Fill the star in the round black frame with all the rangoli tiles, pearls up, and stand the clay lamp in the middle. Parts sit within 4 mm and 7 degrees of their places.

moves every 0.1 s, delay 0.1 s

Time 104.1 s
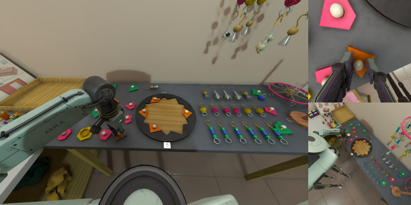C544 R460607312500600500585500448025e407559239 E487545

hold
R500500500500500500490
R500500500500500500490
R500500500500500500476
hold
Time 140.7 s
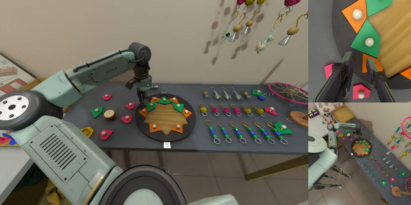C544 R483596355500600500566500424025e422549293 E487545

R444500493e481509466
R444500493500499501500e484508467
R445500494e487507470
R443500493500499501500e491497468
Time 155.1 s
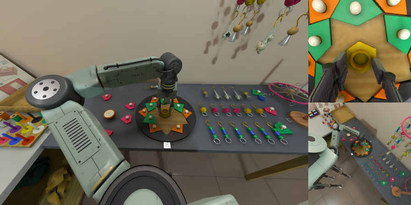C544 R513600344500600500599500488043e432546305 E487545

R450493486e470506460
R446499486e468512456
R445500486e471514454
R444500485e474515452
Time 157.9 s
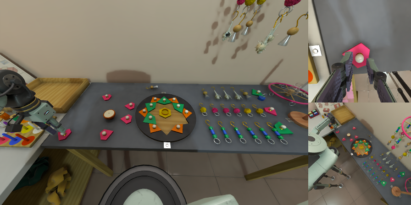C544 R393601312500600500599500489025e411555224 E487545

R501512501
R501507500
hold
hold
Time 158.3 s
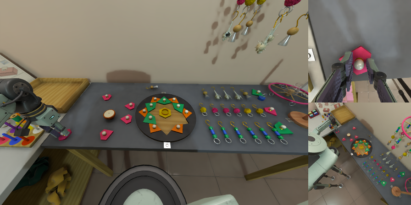C544 R393607312500600500599500489025e411558224 E487545

R500499500500500500475
hold
hold
hold
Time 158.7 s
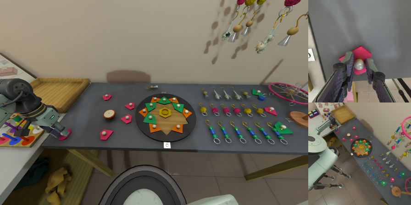C544 R393607312500600500599500489019e411558224 E487545

hold
hold
R500499500
R500494500
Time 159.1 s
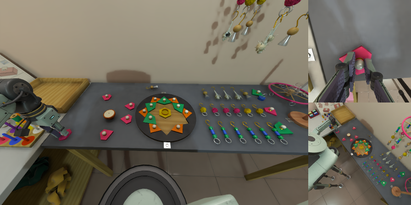C544 R393607312500600500599500489016e411558224 E487545

R501486500e502490502
R509475503500499500500e503484504
R521469507500497500500e504480506
R537476512500497500500e503483508
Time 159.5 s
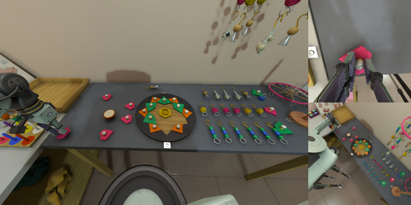C544 R394601312500600500599500489016e411554224 E487545

R548489515500498500500e501488511
R555497517499498499500e500489514
R555500517500497499500e500490517
R557501517500497499500e500489520
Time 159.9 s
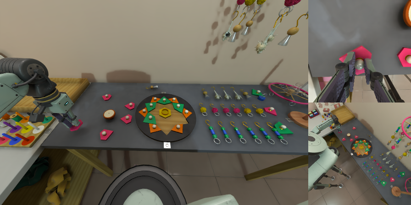C544 R413594318499600500600501493016e412548229 E487545

R555500516500497499500e500489523
R556500517500497499500
R555500517500498499500e496502534
R555500518500498499500e497503539
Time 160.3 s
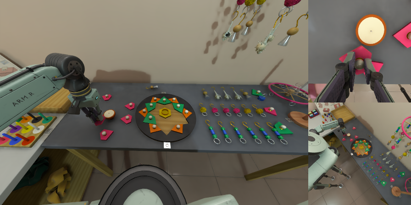C544 R437594325499600500600501498016e412543239 E487545

R554501517500497500500e502496541
R554500517501497500500e502502545
R555500517501497499500e505502547
R554500517500498499500e509503551
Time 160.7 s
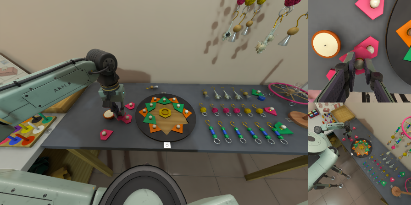C544 R461594333499600500600501502016e412543258 E487545

R555500517500498499500e513503553
R555500517500497499500
R553502516500497500500e521500550
R548507515501497500500e520509547
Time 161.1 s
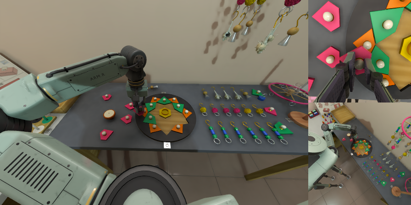C544 R485595340500600499600500506016e419543280 E487545

R541514513
R522516507500498499500
R507515502501498499500
R500510500
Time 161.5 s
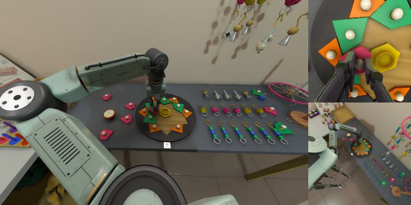C544 R502599345499600499600501509016e426545296 E487545

hold
R499500500
hold
hold
hold
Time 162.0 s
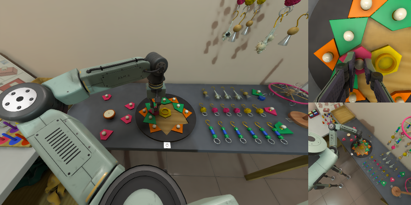C544 R502602345500600500599500510016e426547296 E487545

R500503500500498500500
R500506500500497500500
R500508500
R500508500
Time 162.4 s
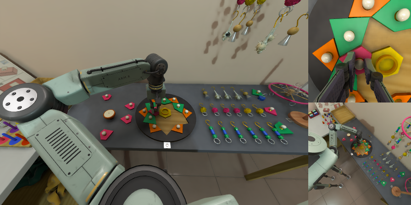C544 R502603345500600500599500513016e426547296 E487545

R500506500
R500503500500500500510
R500501500500500500509
hold
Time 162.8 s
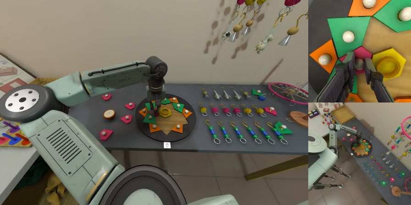C544 R502605345500600500599500513019e425548297 E487545

hold
hold
R500494500
R498487501
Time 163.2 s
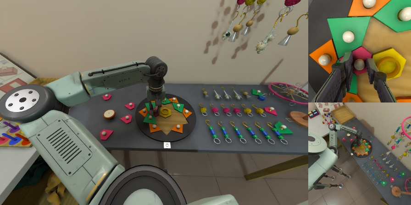C544 R502605345500600500599500513025e425548297 E487545

R490479505
R479475509e496491488
R465482515499499500500
R455493519
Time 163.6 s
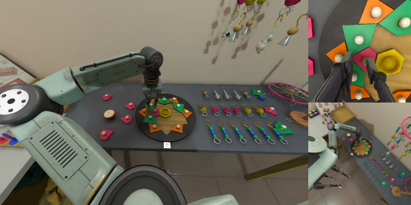C544 R495596348500600500599500513025e424546294 E487545

R450499521
R449500521e489507485
R450500521e492505488
R450500521e493507491
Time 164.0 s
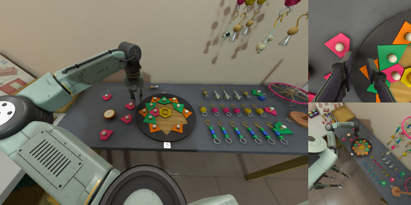C544 R474596357500600499599500514025e419549287 E487545

R449501522501499501500e495506494
R448501522e496506496
R450500521e498505500
R450500521e500504503
